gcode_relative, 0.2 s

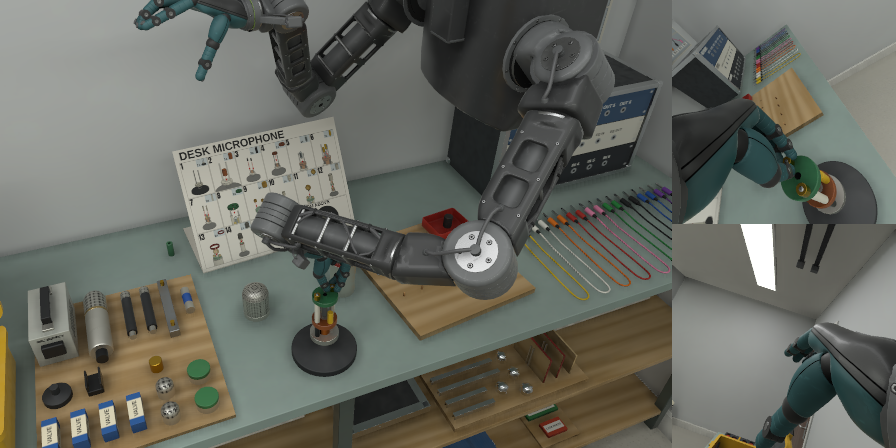R 583 -63 629, 76 30 -57, 61 -7 79, 96, tips 15 -12 123, 21 106 124, 4 106 125, -13 107 122. L 378 111 183, 0 -1 -100, 99 12 0, 2, tips 14 -37 124, 24 -54 126, 6 -53 124, -10 -43 56. Base. Camera 734 885 1009, -33 -71 -62, -91 41 2

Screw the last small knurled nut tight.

T2 G91 G1 X0.2 Y0.0 Z0.9 A-0.3 B0.3 C-3.0 S0.0
T2 M100 (thumb) 0.7 1.5 0.6
T2 M100 (index) 0.3 -1.0 0.9
